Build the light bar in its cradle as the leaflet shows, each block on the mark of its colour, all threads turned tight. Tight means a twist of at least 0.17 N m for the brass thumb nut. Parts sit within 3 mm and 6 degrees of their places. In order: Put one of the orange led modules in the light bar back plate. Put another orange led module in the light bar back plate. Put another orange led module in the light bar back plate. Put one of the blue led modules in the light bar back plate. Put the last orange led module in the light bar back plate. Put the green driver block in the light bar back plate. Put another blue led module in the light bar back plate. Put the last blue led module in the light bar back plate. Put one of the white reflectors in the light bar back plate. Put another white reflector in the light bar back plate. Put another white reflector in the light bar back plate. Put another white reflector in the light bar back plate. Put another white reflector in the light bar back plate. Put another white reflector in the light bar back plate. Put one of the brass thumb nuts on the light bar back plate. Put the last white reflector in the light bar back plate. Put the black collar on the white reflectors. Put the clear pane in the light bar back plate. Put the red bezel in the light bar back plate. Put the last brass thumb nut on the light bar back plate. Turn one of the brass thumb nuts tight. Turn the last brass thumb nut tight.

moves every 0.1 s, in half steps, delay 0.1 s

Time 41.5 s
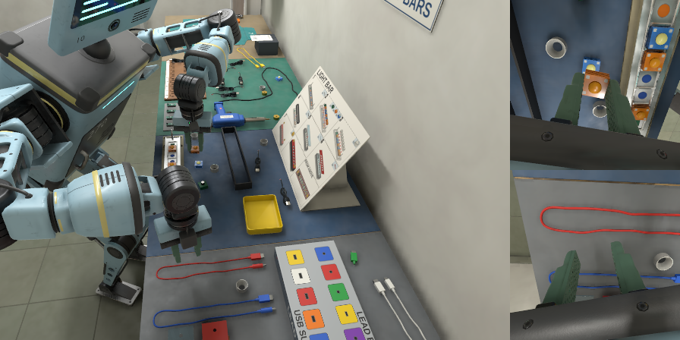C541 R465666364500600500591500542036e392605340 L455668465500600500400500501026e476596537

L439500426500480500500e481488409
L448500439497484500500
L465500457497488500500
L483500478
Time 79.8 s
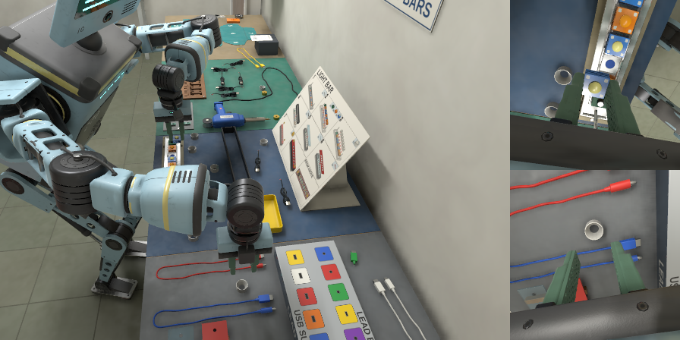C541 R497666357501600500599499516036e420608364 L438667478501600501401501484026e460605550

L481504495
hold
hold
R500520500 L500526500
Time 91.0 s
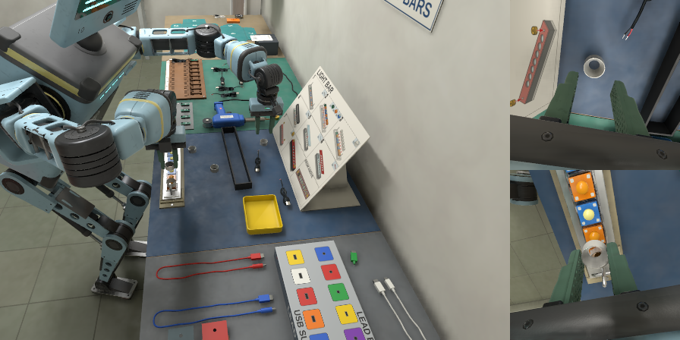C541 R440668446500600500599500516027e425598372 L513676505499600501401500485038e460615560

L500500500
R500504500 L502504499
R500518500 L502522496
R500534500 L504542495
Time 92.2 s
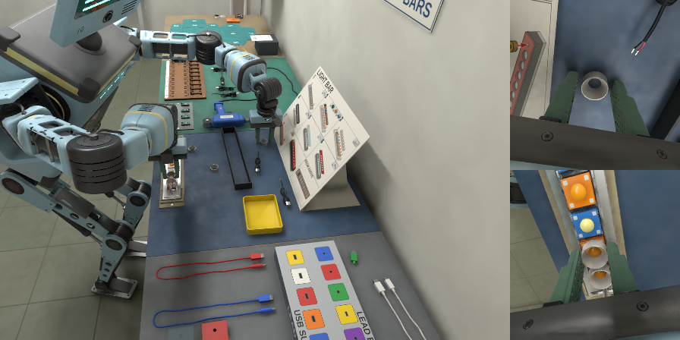C541 R440678446500600500599500516027e427603372 L513686504500600501401500484038e460620558

hold
hold
hold
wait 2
R502476499 L500474500
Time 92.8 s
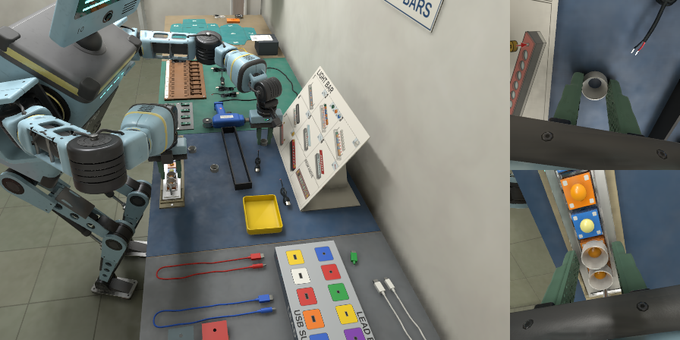C541 R440678446500600500599500516038e427603372 L513686504500600501401500484027e460620558

R508452494 L498446497
R526444475 L484424489
R549454455 L465422477
R565472440 L443444461
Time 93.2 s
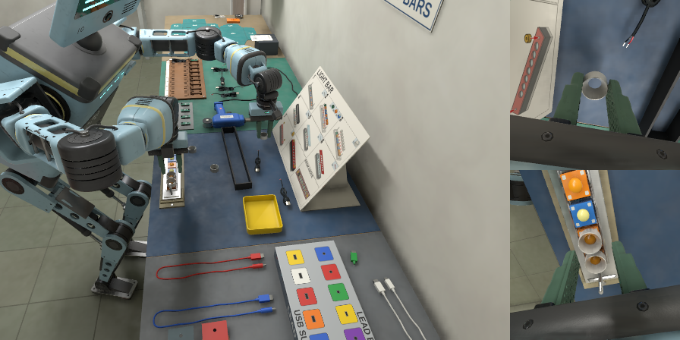C541 R442670444500600500599500516038e424600370 L512677503500600501401500484027e460615559

R570490434e474504472 L424472450
R574500432e480504480 L415492444e499484496
R575500433 L414498443e500486487
R574500432 L412500441
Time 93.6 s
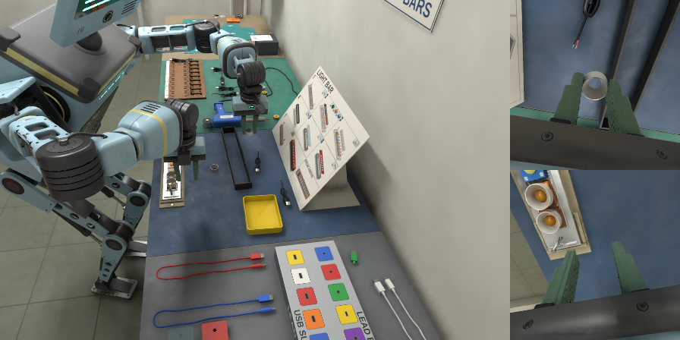C541 R457667430500600500599500516038e418600364 L497669493500600501401500484027e460610559

R574500432499502498500 L412500441
R572502433 L414502443
R570500437 L414500443
R558500448 L414500443
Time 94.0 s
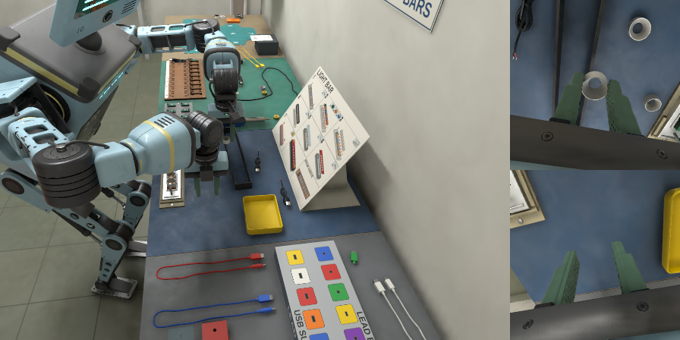C541 R473666415500600500599500515038e417602363 L478669480500600501401500484027e460608554

R542500463 L414500443
R523500480 L414500443
L414500443e495492444
L414500443e491486439
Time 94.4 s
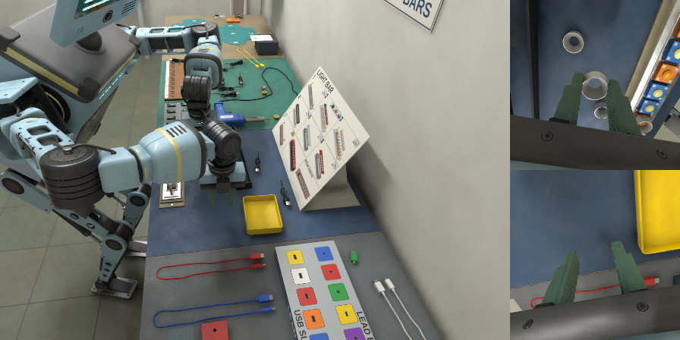C541 R483666406500600500599500515038e419604364 L457669466500600501401500484027e460607540

L418498445e489492436
L430500455
L447500467
L472500483
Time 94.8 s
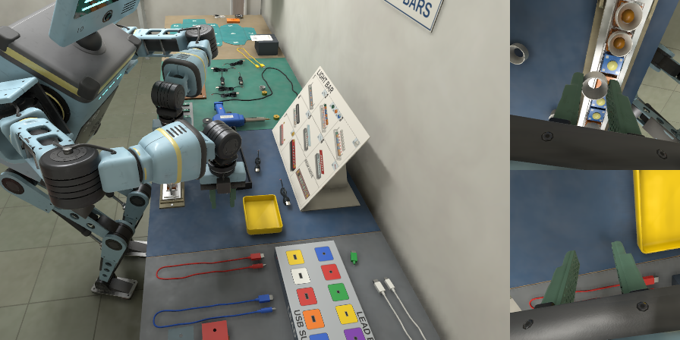C541 R483666406500600500599500515038e419604364 L442668456500600501401500484027e458606530

hold
L500500500
hold
L500504500
L500520500
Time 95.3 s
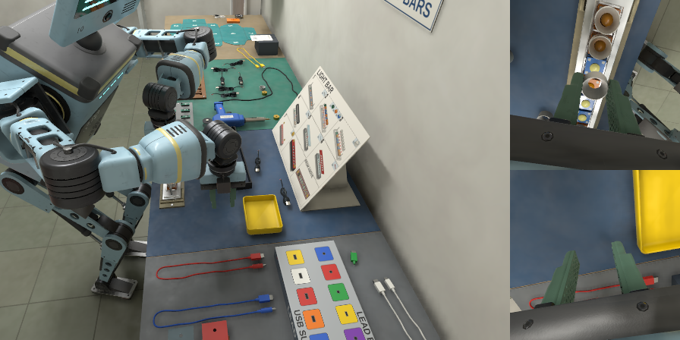C541 R483666406500600500599500515038e419604364 L438668454500600501401500484027e457606528

L500536500
L502540499
L503536500
L500526500
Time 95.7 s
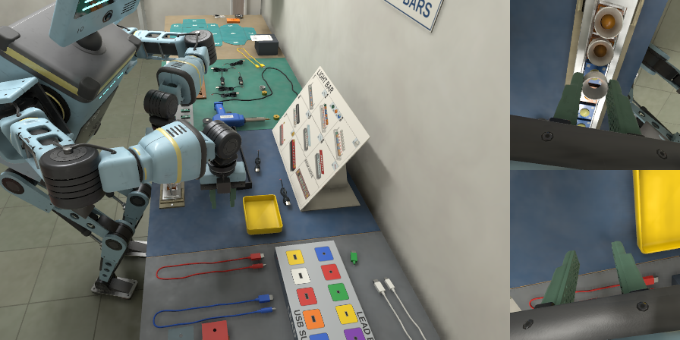C541 R483666406500600500599500515038e419604364 L439675454500600501401500484027e457610527

L500518500
L500510500
L500504500500500500511
L500502500
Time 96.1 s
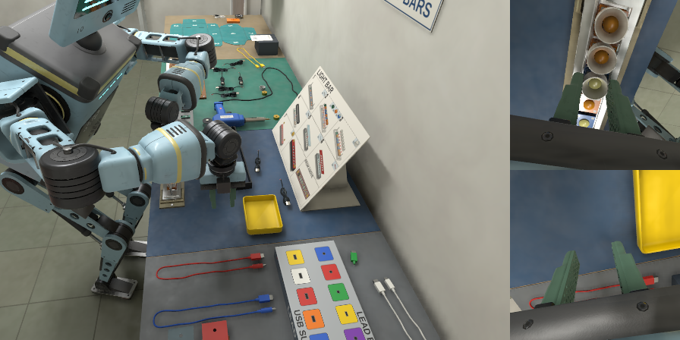C541 R483666406500600500599500515038e419604364 L439679454500600501401500484027e457612527

hold
hold
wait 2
R498500514 L502474503
R495500529 L506450511
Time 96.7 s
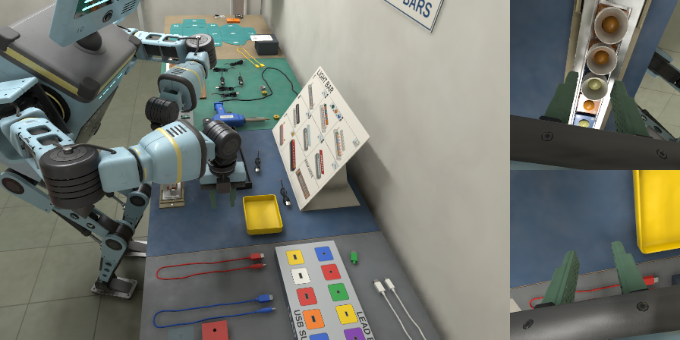C541 R483666406500600500599500515038e419604364 L439679454500600501401500484038e457612527

R492500546 L520450540
R490502556e519490521 L533464570
R488502564 L542480589
R487502565 L546492593
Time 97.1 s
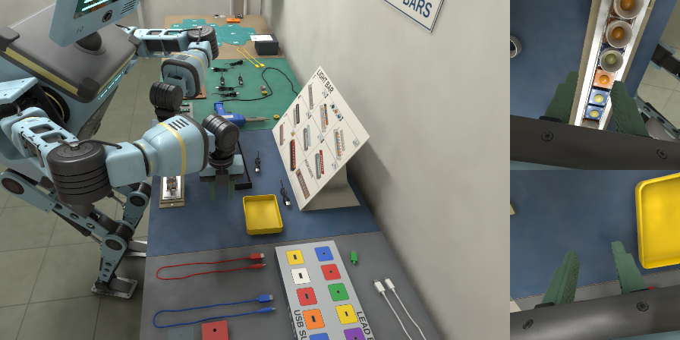C541 R481667415500600500599500515038e422603367 L443670462500600501401500484038e459607536

R488502567 L547500595e501494600
R487502565 L547502595
R487500565 L546500593
R487502565 L546502593
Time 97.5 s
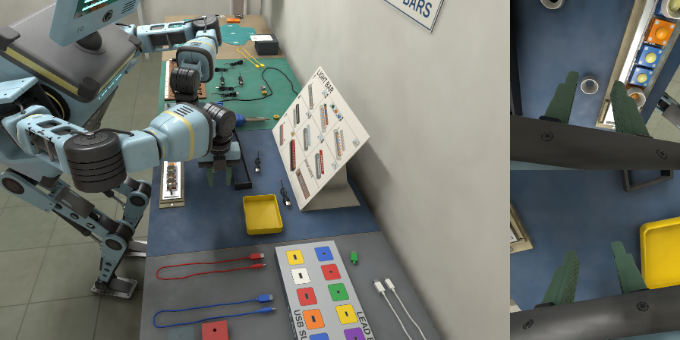C541 R479667430500600500599500515038e427602373 L453669482500600500401500484038e459606558

R488502567 L546500593
R488502567e524488542 L546500593
R487502565e524488545 L546500593
R487500565 L547500595e463500581
